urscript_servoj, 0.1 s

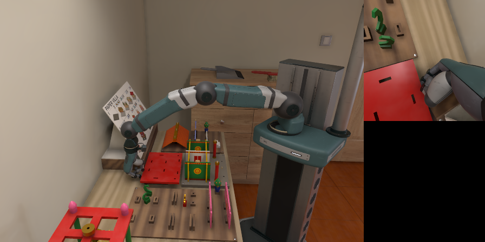R joints 44 75 48 57 -26, 508 -427 10, -57 18 -80, 76 -24 -60, 0, tips 21 44 80, 21 47 122, 6 43 74. Torso joints 636. Base. Camera 1067 432 745, -63 -66 -42, -72 69 -1
servoj([0.7595, 1.3026, 0.8390, 1.0012, -0.4544])
rq_move(255)
set_thumb([0.021, 0.044, 0.080])
set_index([0.021, 0.047, 0.122])
set_middle([0.006, 0.043, 0.074])
set_torso([0.636])
set_base([0.000, 0.000, 0.0000])

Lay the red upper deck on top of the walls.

servoj([0.7673, 1.2584, 0.9291, 0.9549, -0.4624])
set_base([0.000, 0.000, 0.0002])
